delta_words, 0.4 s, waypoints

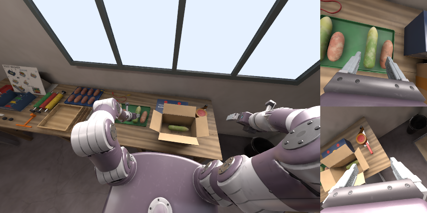R 404 484 263, 14 89 44, 88 9 -47, 94. L -227 790 507, 12 81 57, 99 -3 -16, 72. Base. Head 8 53. Camera 906, 0 80 61, 100 0 0

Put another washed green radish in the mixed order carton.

R right 0 L left 8 down 7 away 3 ccw 2 tipleft 2 B500500500
